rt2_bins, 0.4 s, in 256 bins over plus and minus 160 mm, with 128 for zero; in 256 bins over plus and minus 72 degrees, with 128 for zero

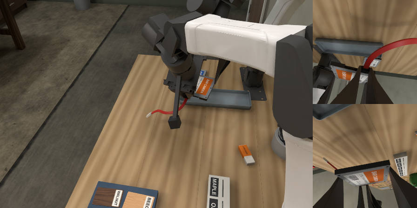R 245 -128 137, 22 60 -77, -95 30 -3, 69. L 290 -39 137, -19 -60 -77, 96 -28 -2, 13. Camera 287 530 598, 11 -75 -65, -99 -12 -4

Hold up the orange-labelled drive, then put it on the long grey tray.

0 128 129 129 129 128 128 55 129 127 129 128 128 129 141
